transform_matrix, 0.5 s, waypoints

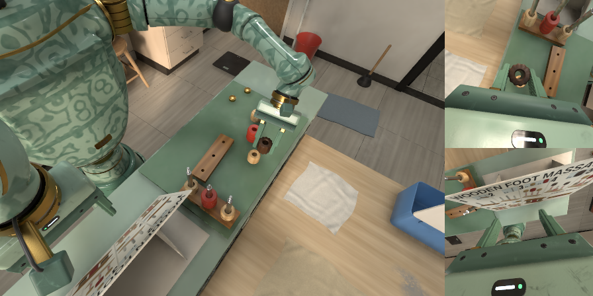R 476 -181 1191, 0 0 -100, 0 -100 0, 80. L 586 236 1019, 7 -54 -84, -99 -13 0, 38. Base. Camera 678 -137 1552, -29 47 -84, 82 58 4
right matrix: 1.000 0.000 -0.002 0.476 0.000 -1.000 -0.001 -0.181 -0.002 0.001 -1.000 1.191; gripper: 0.080
left matrix: 0.109 -0.992 0.067 0.586 -0.829 -0.128 -0.544 0.236 0.548 0.004 -0.836 1.019; gripper: 0.038
base: 0.000 0.000 0.000

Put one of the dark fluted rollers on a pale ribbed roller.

right matrix: 1.000 0.000 -0.001 0.476 0.000 -1.000 0.000 -0.182 -0.001 0.000 -1.000 1.191
left matrix: 0.007 -1.000 0.005 0.598 -0.833 -0.009 -0.554 0.075 0.554 0.000 -0.833 1.081; gripper: 0.000
